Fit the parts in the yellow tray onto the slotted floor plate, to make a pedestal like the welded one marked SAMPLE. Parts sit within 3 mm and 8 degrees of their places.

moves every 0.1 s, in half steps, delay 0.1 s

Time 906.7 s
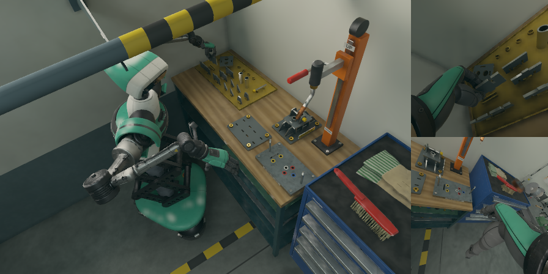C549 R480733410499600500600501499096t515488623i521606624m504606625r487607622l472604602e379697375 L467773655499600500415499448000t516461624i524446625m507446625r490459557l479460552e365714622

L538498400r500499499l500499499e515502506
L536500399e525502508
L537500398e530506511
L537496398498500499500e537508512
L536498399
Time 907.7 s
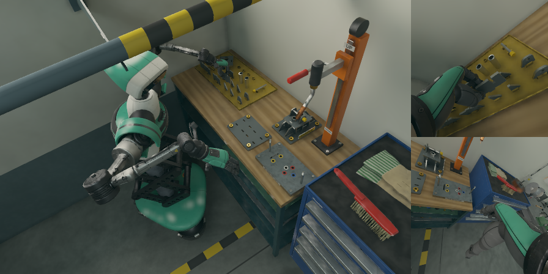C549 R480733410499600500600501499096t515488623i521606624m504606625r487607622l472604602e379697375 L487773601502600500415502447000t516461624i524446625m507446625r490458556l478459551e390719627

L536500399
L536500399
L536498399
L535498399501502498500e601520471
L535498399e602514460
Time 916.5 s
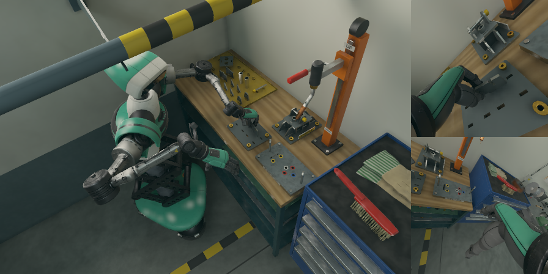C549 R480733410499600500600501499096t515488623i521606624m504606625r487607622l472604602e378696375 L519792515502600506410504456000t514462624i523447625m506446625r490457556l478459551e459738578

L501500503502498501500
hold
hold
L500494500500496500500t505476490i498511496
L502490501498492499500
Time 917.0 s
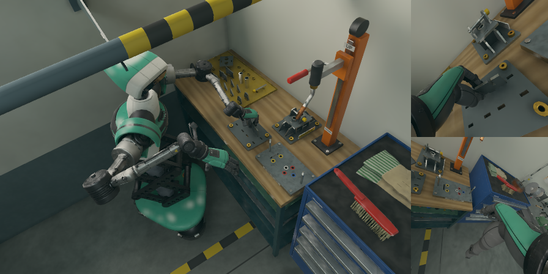C549 R480733410499600500600501499096t515488623i521606624m504606625r487607622l472604602e378696375 L519792515501600507411504454000t514462624i523447625m506446625r490457556l478459551e459738577

L502490501498488499500
L500492500500486500500i496512494
L499494497499486502500
L501494498497490501500
L500496500
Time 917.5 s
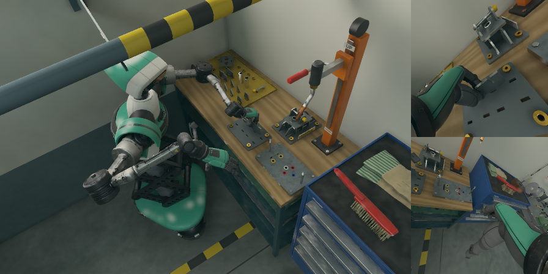C549 R480733410499600500600501499096t515488623i521606624m504606625r487607622l472604602e378696375 L519790515500600505417503445000t515461624i522446625m506447625r490457556l478459551e460738575

hold
hold
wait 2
L499496502501506498500
L497496501502512496500
L497496501503516495500
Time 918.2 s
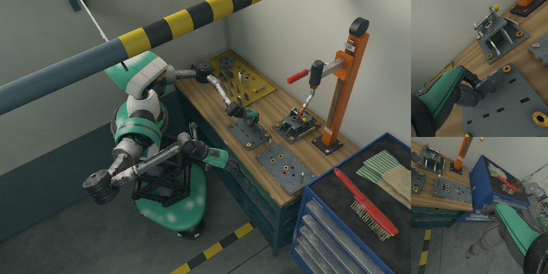C549 R480733410499600500600501499096t515488623i521606624m504606625r487607622l472604602e378696375 L520790515501600506415504447000t515461624i522446625m506447625r490457556l478459551e459738576

L497496501503518495500
L497498501503516495500
L500498500500510496500
hold
L500496500500502500500
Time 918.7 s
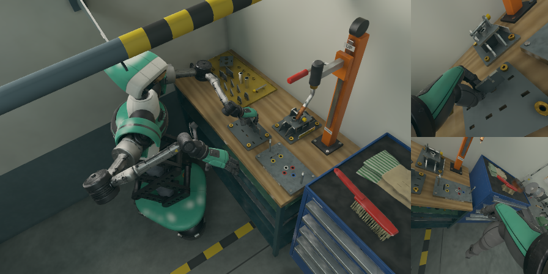C549 R480733410499600500600501499096t515488623i521606624m504606625r487607622l472604602e378696375 L519790515506600507410508458000t515461624i522446625m506447625r490457556l478459551e458738579

hold
hold
Lt503477490i499512495
hold
hold
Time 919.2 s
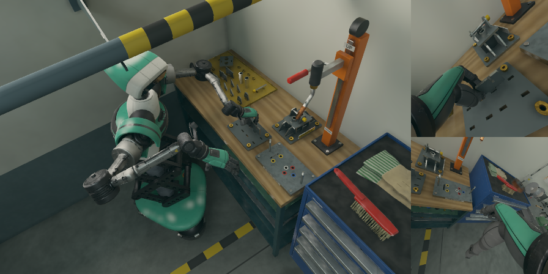C549 R480733410499600500600501499096t515488623i521606624m504606625r487607622l472604602e378696375 L519790515506600507409508459000t515461624i522446625m506447625r490457556l478459551e458738579

L496498500
L494502499
L495502497497502501500
L496502498
L498502499500500500500
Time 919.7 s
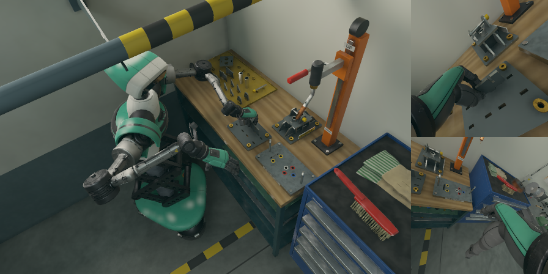C549 R480733410499600500600501499096t515488623i521606624m504606625r487607622l472604602e378696375 L519791515506600506409508459000t515462624i522446625m506447625r490457556l478459551e458739580

L500502500
L502502501
L505500503
L506500505
L508502506e502494501
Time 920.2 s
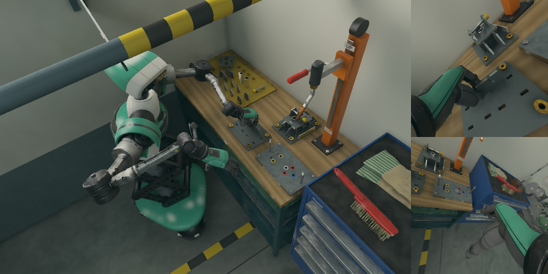C549 R480733410499600500600501499096t515488623i521606624m504606625r487607622l472604602e378696375 L520792515506600506409508459000t515462624i522446625m506447625r490457556l478459551e458739580

hold
L500498500
L495500497
L495504497t502478490m499512493
L495504497
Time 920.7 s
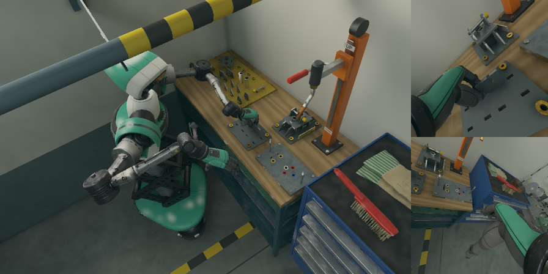C549 R480733410499600500600501499096t515488623i521606624m504606625r487607622l472604602e378697375 L519793516506600506409508459000t515461624i522445625m506447625r490457556l478459551e458739580

L496504498
L498504499
hold
hold
hold
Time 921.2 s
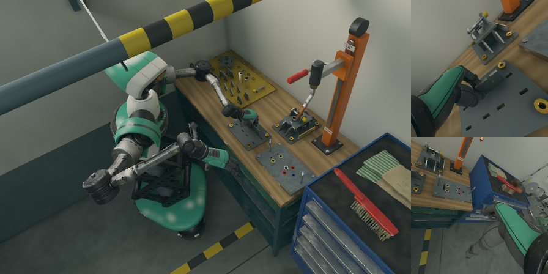C549 R480733410499600500600501499096t515488623i521606624m504606625r487607622l472604602e378696375 L519794515506600506409508459000t515461624i522445625m506447625r490457556l478459551e458739580

L498502499t501488496i499506498m500506497
Lt500499500i500500501m500500501
Lt500501500i500499500m500499500
Lt500502500i500499500m500499500
Lt500502500i500498499m500498499
Lt500502499i500498499m500498499
Lt500502500i500497500m500497500
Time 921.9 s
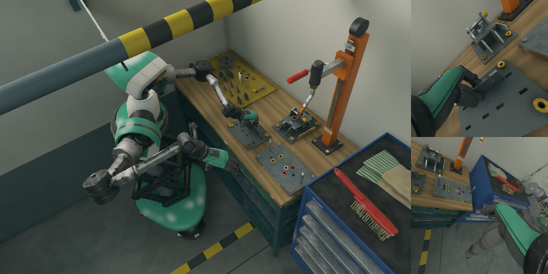C549 R480733410499600500600501499096t515488623i521606624m504606625r487607622l472604602e378697375 L519794515506600506409508459006t515464624i523443626m506444625r490457556l478459551e458739579

Lt500501500
L500484500i500498500m500497500r500501504l500500502
L500460500t500501501m500498500l500501503
L500432504i501499500r500502507l501502506
L496410512i501500500r500501504e503458515
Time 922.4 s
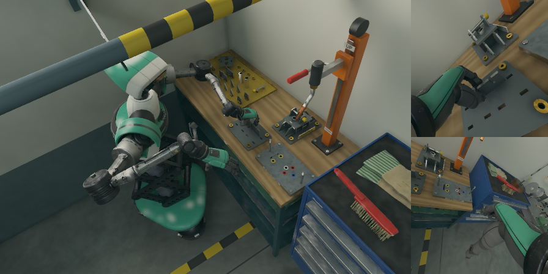C549 R480733410499600500600501499096t515488623i521606624m504606625r487607622l472604602e378697375 L519789515506600506409508459011t515466624i523440625m506440625r490458559l478459553e458737580

L487414534t500502500i501498500m500498500l500500503
L477442567499498502500r500500502l500500502
L468474592m500498500
L465492603499498502500r500500502e442490590
L462502604499498502500r500500502l500500501e433490589
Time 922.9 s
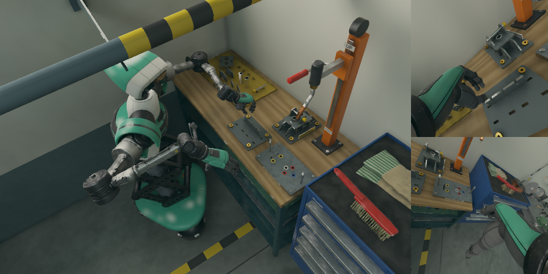C549 R480733410499600500600501500096t515488623i521606624m504606625r487607622l472604602e378696375 L513773531506600505409507458015t515468624i524438625m506438625r490459564l478461558e450730598

L462502604499496502500e426492583
L462504604498496504500e418492577
L464502605e412484569
L462504604499498502500
L460502603499498502500
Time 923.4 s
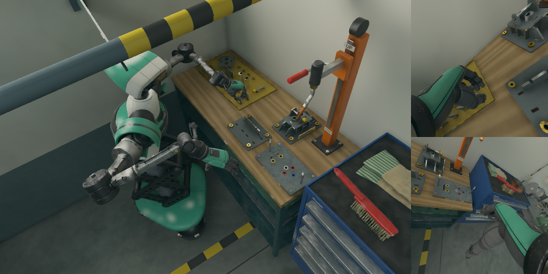C549 R480733410499600500600501499096t515488623i521606624m504606625r487607622l472604602e379697375 L503774559504600504410505456016t515468624i524438625m506438625r490459566l478461559e427727618

L460502603499498502500
L458502602499498502500
L456502603499498502500
L454502602499496502500
L454502602
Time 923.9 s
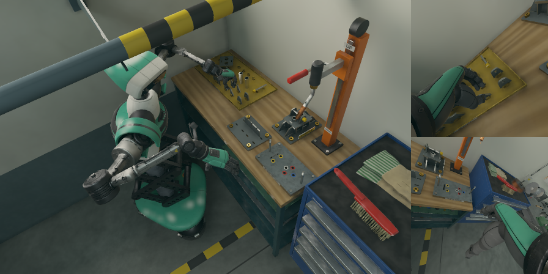C549 R480733410499600500600501499096t515488623i521606624m504606625r487607622l472604602e378696375 L491775587503600503411504454016t515468624i524438625m506438625r490459566l478461559e397721627

L453502600499498502500
L451502599499498502500e405480492
L450504600499498502500
L449502599499496502500
L447502599
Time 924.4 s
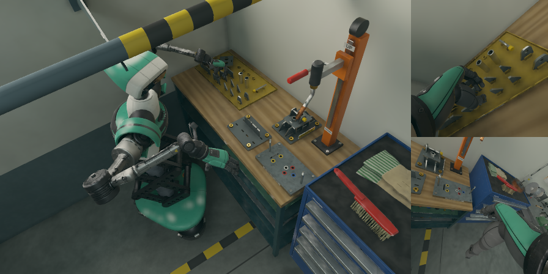C549 R480733410499600500600501499096t515488623i521606624m504606625r487607622l472604602e378696375 L478776614501600502412502452016t515468624i524438625m506438625r490459566l478461559e372714624

L448502597499498502500
L446504596499498502500e448488478
L446502596499498502500e455494479
L447502599499496502500e466492483
L448502597e473494486
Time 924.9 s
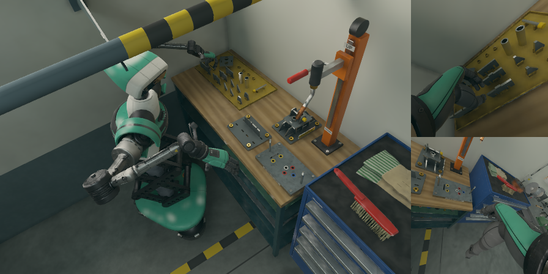C549 R480733410499600500600501500096t515488623i521606624m504606625r487607622l472604602e379697375 L463776640500600500413500450016t515468624i524438625m506438625r490459566l478461559e359711619

L449502591500498500500e479500489
L459506571500498500500
L475510543
L488510523
L494506511
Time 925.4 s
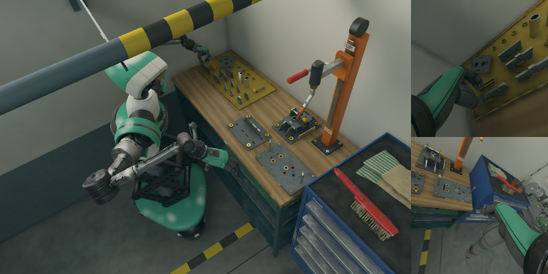C549 R480733410499600500600501499096t515488623i521606624m504606625r487607622l472604602e378696375 L453778659500600499414499449016t515468624i524438625m506438625r490459566l478461559e356711617

L498504504
hold
L500500500499500502500
hold
hold
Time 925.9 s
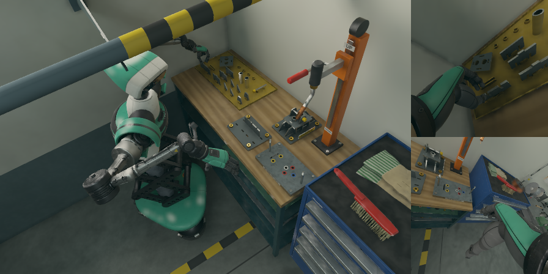C549 R480733410499600500600501499096t515488623i521606624m504606625r487607622l472604602e378696375 L452779660499600499414499449016t515468624i524438625m506438625r490459566l478461559e356711617

hold
L499524497
L497548496500498500500
L499556497
L500552500t500497500i500503500m500502500
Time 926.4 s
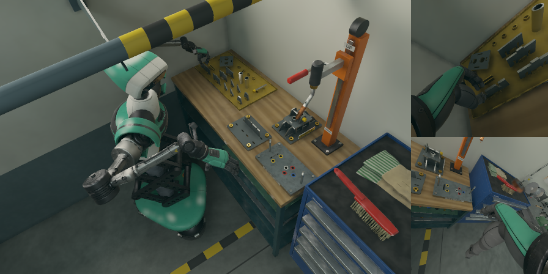C549 R480733410499600500600501499096t515488623i521606624m504606625r487607622l472604602e378696375 L452786659499600499415498448016t515468624i524438625m506438625r490459566l478461559e358711618

L500540500t500495500i500505500m500505500
L499524497t500495500i500505500
L498510499t500495500i500505500m500505500
Lt500496500i500505500m500505500e500506500
Lt500496500i500506500m500505500
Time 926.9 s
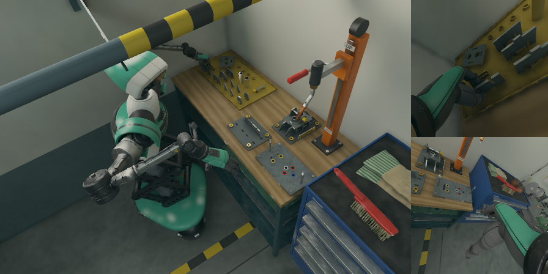C549 R480733410499600500600501499096t515488623i521606624m504606625r487607622l472604602e378696375 L452793659499600499415499448004t515463625i524443626m506443625r490459566l478461559e359712619

Lt501495498i499503499m500502499
Lt502485494i498507496m500506496r500500498l501500498
Lt503476489i497511494m499510493r500500497
Lt503476489i497512494m499511494l501500497
Li497513495r500500497
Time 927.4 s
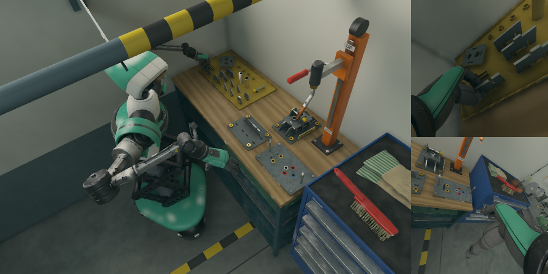C549 R480733410499600500600501499096t515488623i521606624m504606625r487607622l472604602e378697375 L452794659499600499415499448001t515460624i524444625m506444625r490459564l479461557e359712619

L500496500m499512494r500500497l500500498
L500492500r500500497l500500498
L500484500r500500497l500499498
L500472500
L500456500r500499497l500499498
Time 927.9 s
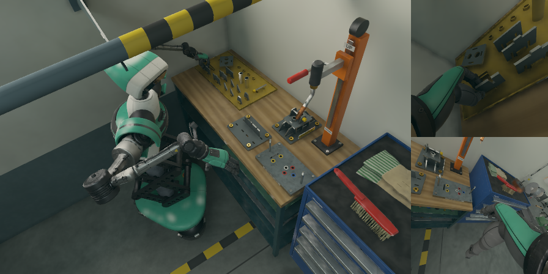C549 R480733410499600500600501499096t515488623i521606624m504606625r487607622l472604602e378697375 L452792659499600499415499448000t515460624i524445626m506444625r490460559l479460554e358712619

L499434497
L508424484e482496491
L522424462r499499499l500499499
L537444438
L547474418
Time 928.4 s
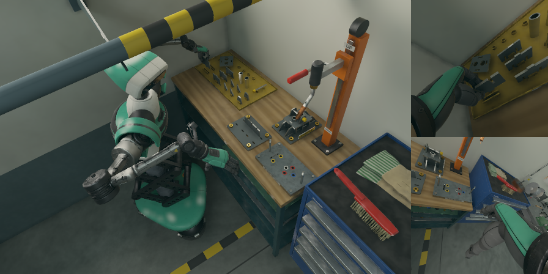C549 R480733410499600500600501499096t515488623i521606624m504606625r487607622l472604602e378696375 L455775654499600499415499448000t515460624i524445626m506444625r490458557l478459552e356710617

L554492409r500499499l500500499
L553498406499500497500
L553500406e539514520
L553498406e549520523
L553498406e560520524
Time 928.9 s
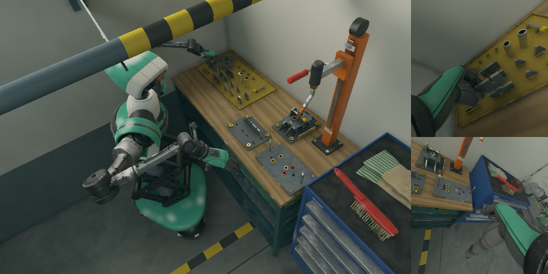C549 R480733410499600500600501499096t515488623i521606624m504606625r487607622l472604602e378696375 L469773629500600499415500448000t515460624i524445626m506444625r490457556l478458551e366712622

L551500405
L550498404499500497500
L546498402
L543498403
L542498402501502498500
